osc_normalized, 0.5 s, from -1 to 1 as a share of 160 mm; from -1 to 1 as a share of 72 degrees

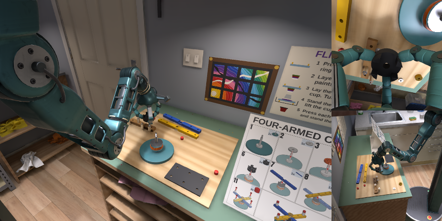R 457 244 100, 0 1 -100, -99 -14 0, 45, tips 0 -31 139, 26 15 137, -27 15 137. Base. Camera 115 -361 547, 51 70 -50, 80 -59 -1

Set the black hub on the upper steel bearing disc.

[-0.195, -0.604, 0.129, -0.004, -0.003, -0.071, 0.59, 0.000, 0.007, -0.002, 0.010, -0.005, 0.012, 0.000, 0.000, 0.006, 0.000, 0.000, 0.000]
